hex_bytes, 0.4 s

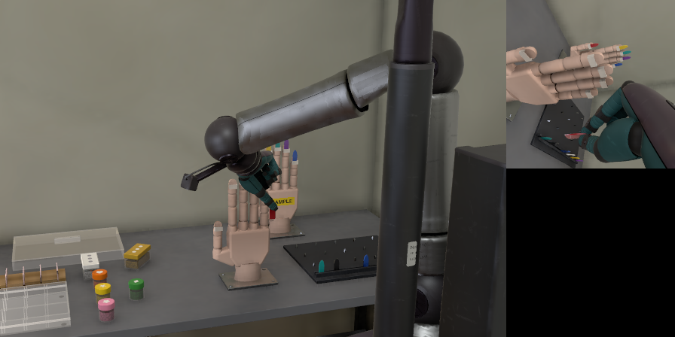R 39 416 1262, 54 81 21, -17 -14 98, 0, tips 15 40 125, 17 52 126, 6 45 63, -10 42 56, -22 41 51. Camera 616, 0 27 96, 100 -1 0

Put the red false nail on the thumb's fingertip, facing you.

AA39E65E8800800800FFF800800800800800800800800800800800800800800800
